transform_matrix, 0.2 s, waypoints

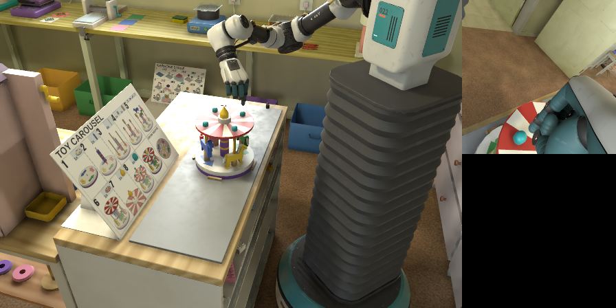R 371 -259 1024, -4 15 -99, 18 97 14, 0, tips 21 45 81, 17 48 125, 6 43 74, -10 40 67, -22 38 60. Base. Camera 986 742 1652, -41 -71 -58, -87 50 0
matrix: -0.983 0.179 -0.036 0.371 0.172 0.974 0.146 -0.259 0.061 0.138 -0.989 1.024; gripper: 0.000; thumb: 0.021 0.045 0.081; index: 0.017 0.048 0.125; middle: 0.006 0.043 0.074; ring: -0.010 0.040 0.067; little: -0.022 0.038 0.060
base: 0.000 0.000 0.000

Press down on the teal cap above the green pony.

matrix: -0.989 0.132 -0.068 0.371 0.117 0.975 0.191 -0.259 0.091 0.181 -0.979 1.023; thumb: 0.021 0.044 0.080; index: 0.017 0.049 0.125
